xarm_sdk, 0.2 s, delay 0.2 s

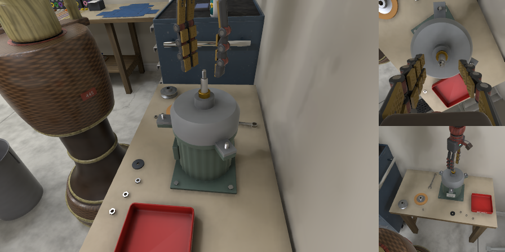R 688 10 1022, 1 0 -100, 100 -7 0, 58. Camera 881 -316 1191, -45 60 -66, 83 55 -6
arm.set_servo_cartesian([687.8, 10.2, 1022.4, 179.7, -0.1, 86.0])
arm.set_gripper_position(372)

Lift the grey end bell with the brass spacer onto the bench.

arm.set_servo_cartesian([687.9, 10.0, 997.4, 179.7, -0.1, 85.9])
